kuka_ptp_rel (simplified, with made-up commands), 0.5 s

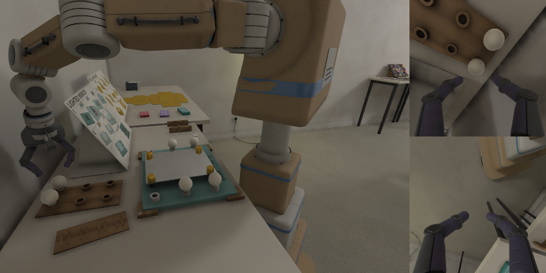R joints 124 70 -126 142 -79 3 87, 241 -379 172, 0 0 -100, 33 95 0, 31, tips 0 -24 146, 0 24 147. L joints 92 54 -116 54 -57 16 -3, 472 544 97, 21 -4 -98, 16 99 0, 52, tips 0 34 146, 0 -34 147. Torso joints 549. Base. Camera -188 734 425, 52 -76 -39, -82 -57 1

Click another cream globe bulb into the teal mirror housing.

L: PTP_REL {A1 0.06, A2 0.00, A3 0.18, A4 0.39, A5 -0.14, A6 -0.29, A7 0.26}
L: GRIP(51.7)
